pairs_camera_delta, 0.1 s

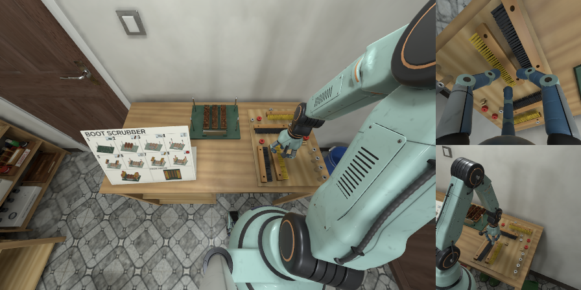R 297 29 686, 1 50 87, -47 -77 44, 33, tips 0 -25 147, 21 12 147, -22 12 147. Base. Head 0 62. Camera 741, 0 -47 -88

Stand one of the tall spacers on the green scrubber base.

position x=+48 y=+23 z=-7 rotation rx=+0.3 ry=-1.7 rz=-3.9 grip=+1 thumb thumb_x=+0 thumb_y=+0 thumb_z=+0 index index_x=+0 index_y=+0 index_z=+0 middle middle_x=+0 middle_y=+0 middle_z=+0 | base forward=+0 left=+0 turn_left=+0.0
